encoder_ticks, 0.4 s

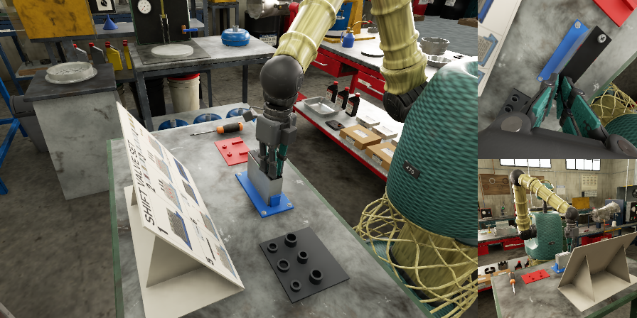R joints 154 6 31 108 -23 -54 104, 650 -11 121, 1 -1 -100, -89 -45 -1, 9. Torso joints 481. Camera 876 511 554, -21 -78 -59, -97 26 1
3804,2119,2401,3275,1784,1429,3228,9,481

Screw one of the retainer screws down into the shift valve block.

3876,1988,2288,3287,2003,1454,3663,0,480
